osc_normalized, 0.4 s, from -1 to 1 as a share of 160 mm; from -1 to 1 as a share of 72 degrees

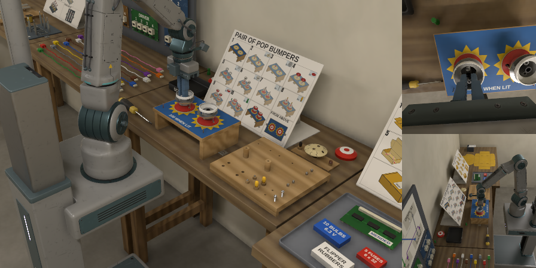R 405 70 114, 0 -2 -100, -1 -100 2, 8. Base. Camera -474 -1009 821, 56 63 -53, 75 -66 1

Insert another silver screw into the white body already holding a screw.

[0.000, 0.001, 0.004, 0.000, 0.000, 0.000, 0.58, 0.000, 0.000, 0.000]
